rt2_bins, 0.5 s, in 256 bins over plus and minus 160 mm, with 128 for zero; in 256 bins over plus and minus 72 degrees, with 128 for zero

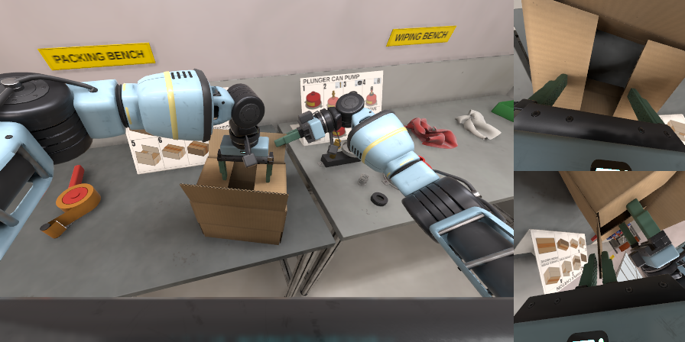R 568 -65 240, -11 90 -42, -93 6 36, 10. L 470 29 194, 0 1 -100, 6 100 1, 109. Base. Head 0 45. Camera 89 0 596, 71 0 -71, 0 -100 0

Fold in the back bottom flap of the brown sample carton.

0 128 128 128 127 128 128 255 128 128 128 128 128 128 1 128 128 128 128 128
